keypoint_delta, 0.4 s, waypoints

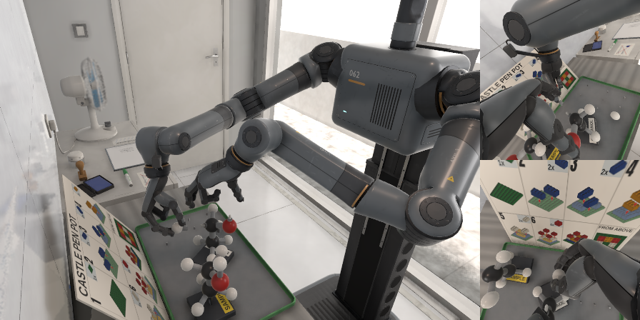R -155 525 623, 66 72 -21, -75 62 -22, 19, tips 17 29 123, 25 64 124, 6 65 124, -14 43 56. L -51 453 643, 4 98 17, 100 -5 5, 96, tips 17 13 122, 29 -106 123, 6 -107 125, -13 -41 66. Base. Camera 1481, 1 47 88, 100 -2 0

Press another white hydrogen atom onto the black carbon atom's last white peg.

R514496482505493517531478522t503523492i499490497m500489496r500500500 L528490508447518512458479458t500500500i500499500m500500500r500500500 B500500500
